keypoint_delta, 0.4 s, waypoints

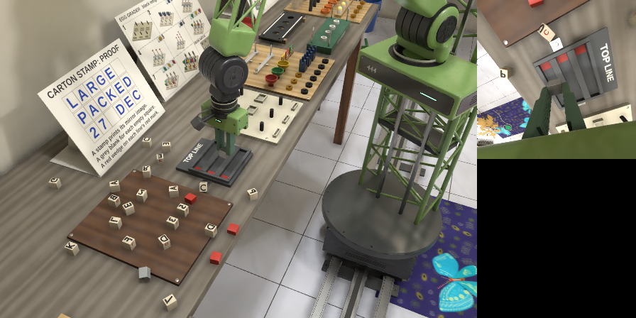R -34 719 886, 1 100 0, -81 0 58, 21. Base. Camera 1611, 0 64 77, 100 0 0

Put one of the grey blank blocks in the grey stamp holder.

R436518519495501512505501490 B500500500
